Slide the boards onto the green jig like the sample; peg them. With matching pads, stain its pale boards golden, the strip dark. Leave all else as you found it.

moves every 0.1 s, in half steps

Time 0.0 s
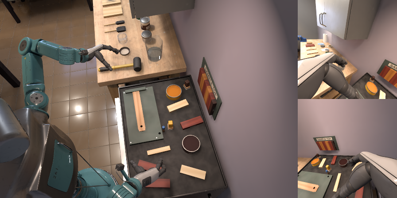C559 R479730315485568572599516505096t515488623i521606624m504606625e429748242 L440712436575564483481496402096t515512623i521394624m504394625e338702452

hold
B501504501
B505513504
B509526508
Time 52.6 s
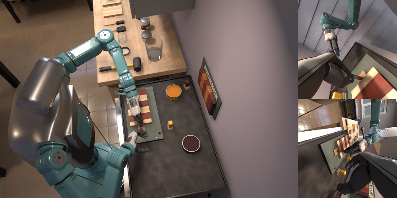C559 R475759346563577511484499599052t515513624i521580625m504581625e427763266 L468773383528593477484528595001t515463624i516441625m506455564e424724483

L497508507
L499506504504500501500
L498504502506500501500
L498500500506500501500
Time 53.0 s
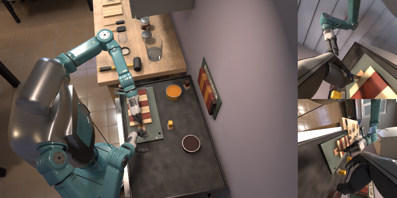C559 R475759346563577511484499599052t515513624i521580625m504581625e427763266 L467774384528593477484528595001t515463624i516441625m506455564e423724483

L500500502506500501500
L500500500509500503500
L501502496511500502500
L501502494514500501500
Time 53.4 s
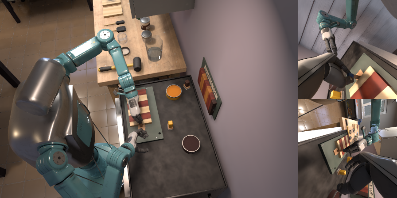C559 R475759346563577511484499599052t515513624i521580625m504581625e427763266 L467774384527595482484523596001t515463624i516441625m506455564e425723481

L503502491516500501500e517474472
L502504489517500503500
L502506487515500503500
L502508487513500504500
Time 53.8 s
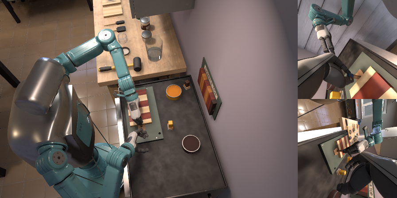C559 R475759346563577511484499599052t515513624i521580625m504581625e427763266 L468774382526596494484511598001t515463624i516441625m506455564e429718475

L502510489511500502500
hold
hold
Lt506469485m500500499
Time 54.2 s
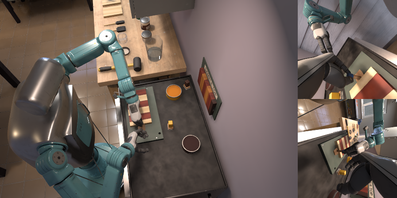C559 R475760346563577511484499599052t515513624i521580625m504581625e427763266 L468774381525597498484506599000t514463624i516441625m506455564e430716472

hold
hold
L500514500
L500524500
L500532500
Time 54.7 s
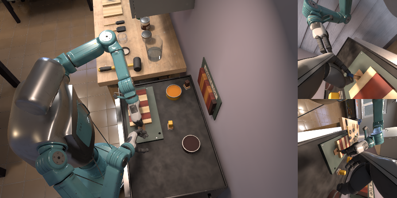C559 R475759346563577511484499599052t515513624i521580625m504581625e427763266 L468776381525597498484506598000t514463624i516441625m506455563e430717472

L498536500
L498536500
L500532502
L500524502
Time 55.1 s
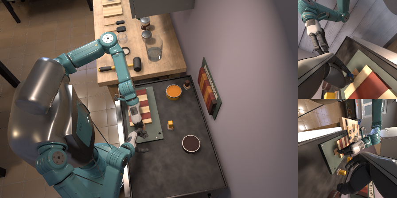C559 R475759346563577511484499599052t515513624i521580625m504581625e427763266 L468780381525597498484506598000t514463624i516441625m506455563e431720472

hold
hold
L500514500
L500510500t504476490i505524490
L502504500500500500500t501491497i501509497
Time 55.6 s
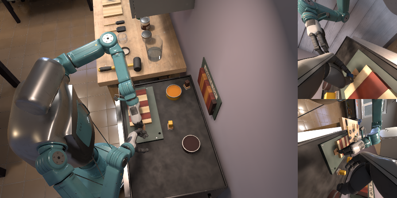C559 R475759346563577511484499599052t515513624i521580625m504581625e427763266 L468780381525597498484506598000t514463624i516441625m506455563e431720472

L502500500t500501500i500499500
Lt500501500i500499500
L502500500t500499500
L504492499500500498500t500500499
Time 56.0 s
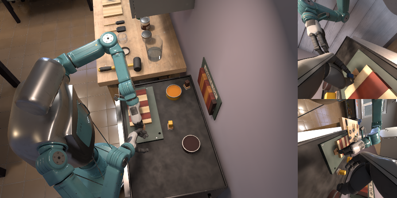C559 R475759346563577511484499599052t515513624i521580625m504581625e427763266 L468780381526597498484506599004t514466624i515438625m506455563e431720472

L510482500501502496500t500503500i500497500
L529474501502506489500t501512500i500489500m500501505
L545474500501510486500t501515500i499487500m500501504e504484489
L559480500503512481500t501510500i499492500m500501507
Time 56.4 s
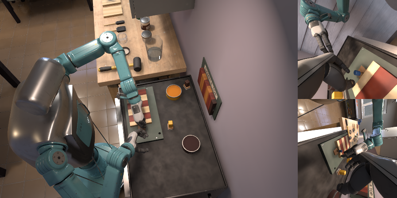C559 R475759346563577511484499599052t515513624i521580625m504581625e427763266 L472776381531595498487506599014t514473624i515432626m506456565e431717471

L567486500504514477500m500501507
L569488500504514475500m500500506
L569492500504514475500m500500502
L569496502504514475500m500500502
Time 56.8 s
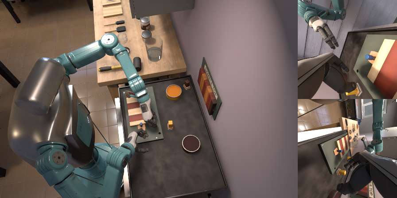C559 R475759346563577511484500599052t515513624i521580625m504581625e427763266 L487772381546589497498504600023t515480624i515427625m507457573e433719468

L569496502504514475500
L563498501504514477500
L555500500503512481500e509514480
L541500501501508486500e507510484
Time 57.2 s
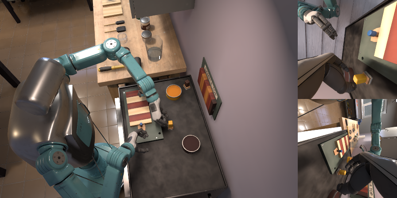C559 R475759346563577511484500599052t515513624i521580625m504581625e427763266 L503772381560580493510501599023t515480624i515427625m507457574e435723464

L525498502502504489500
L510500500
L504500499
hold
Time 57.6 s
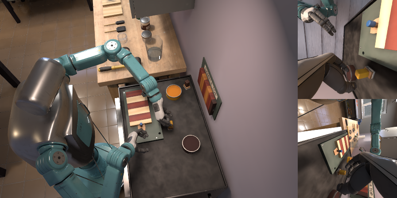C559 R475759346563577511484499599052t515513624i521580625m504581625e427763266 L506771381564577493512500599023t515480624i515427625m507457574e436724462

hold
L498512500500502500500
L498524500
L498540500
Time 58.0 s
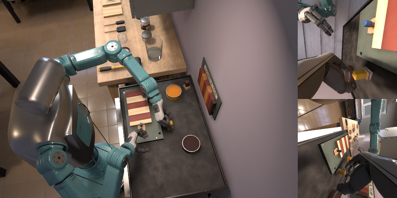C559 R475759346563577511484499599052t515513624i521580625m504581625e427763266 L506774381564577492513500599023t515480624i515427625m507457574e436726462

L500548500500502498500
L500544500
L500530500t500498500i500503500
L500516500t501492500i501509500
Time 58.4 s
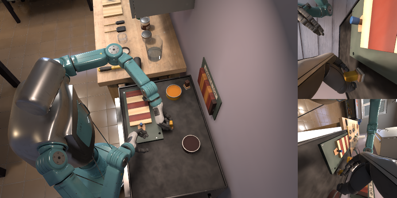C559 R475759346563577511484499599052t515513624i521580625m504581625e427763266 L506783381564576491514500599021t515479624i515428626m507457574e436731462

L500508500t501489500i501512500
L500504500t500498500i500503499
Lt500492498i501509497m500499498
Lt501485496i502515495m500500497
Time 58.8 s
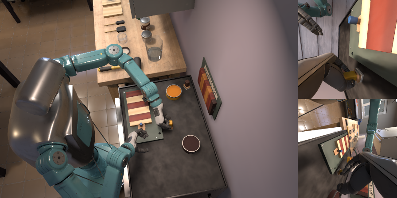C559 R475759346563577511484499599052t515513624i521580625m504581625e427763266 L506783381564576491514500599011t515472624i515436625m507457574e436732462

L500498502t502481494i503518494m500500497
L501488504m500500497
L502476512m500500497
L504468536500502500500m500500497
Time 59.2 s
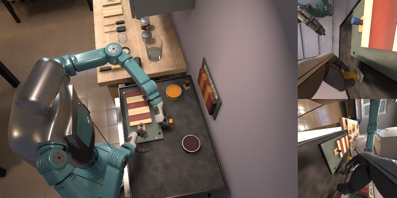C559 R475759346563577511484499599052t515513624i521580625m504581625e427763266 L506780383564576491514500599009t515471624i516437624m507456569e435731463

L509462561500506500500t502483495m500500497e483492540
L513464585500508500500e476498549
L515470597500508500500m500500497e472508550
L517480603500508502500e473514543
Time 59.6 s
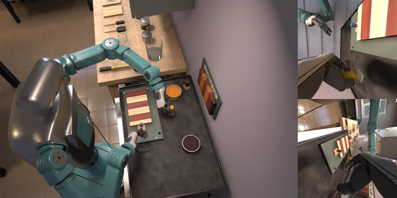C559 R475759346563577511484499599052t515513624i521580625m504581625e427763266 L509773401563576488519500598009t515471624i516437624m507456566e431731473

L517484605500508500500m500500497e476512537
L517486607500508500500e479508530
L517488605500508500500e485506521
L515490595500508500500m500499499e488502514
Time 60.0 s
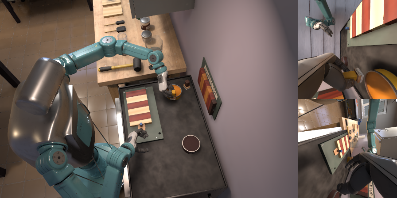C559 R475759346563577511484499599052t515513624i521580625m504581625e427763266 L513770424562576484525500597009t515471624i516437624m507456563e426733479

L513496583500506500500
L511502559
L506508533502502500500
L502504514
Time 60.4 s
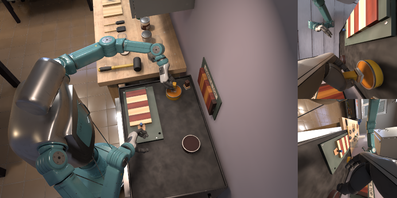C559 R475759346563577511484499599052t515513624i521580625m504581625e427763266 L514771434562576482528500596009t515471624i516437624m507455563e425734480

L501502504
hold
hold
L498510498
L498520498
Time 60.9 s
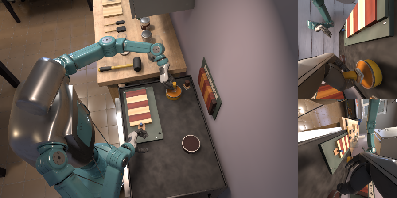C559 R475759346563577511484499599052t515513624i521580625m504581625e427763266 L514772435562576482528500596009t515471624i516437624m507455563e425734480

L498526500498500502500
L498526500
hold
hold
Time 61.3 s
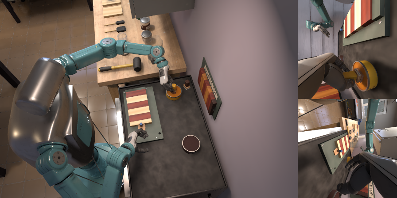C559 R475759346563577511484499599052t515513624i521580625m504581625e427763266 L514776435562577482528501596009t515471624i516437624m507455563e425736480

L500494498
L500484498t504482495i502516495
L498476500
L494476499500504500500
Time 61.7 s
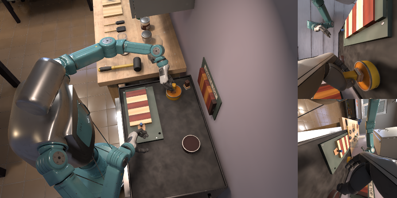C559 R475760346563577511484499599052t515513624i521580625m504581625e427763266 L514773434561577482528500596009t517470624i516437625m507455563e425735480

L481480497500512498500
L468488494500520500500
L456492494500526500500t501484495e488494514
L448494491500530500500
